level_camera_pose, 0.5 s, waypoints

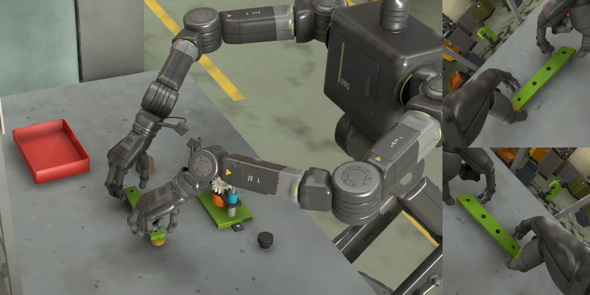R -153 1074 1371, 3 100 -6, -73 -2 -68, 50, tips 15 14 125, 24 78 125, 6 78 125, -10 40 66, -21 39 60. L -86 1074 1234, -3 100 6, 99 2 15, 50, tips 15 -14 125, 24 -79 126, 6 -78 125, -10 -41 66, -21 -39 60. Base. Camera 1106, 3 57 82, 100 -6 0
R462769593503600494427498432050t500500500i500500500m500500500r500500500l500500500 L478768559497600506599502515050t500500500i500500500m500500500r500500500l500500500 B500500500

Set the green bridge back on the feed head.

R462770593503600494427498432031t500507499i500491500m500486500l500501499 L479770559497600506599502516017t500489500i500513500m500515500l501500499
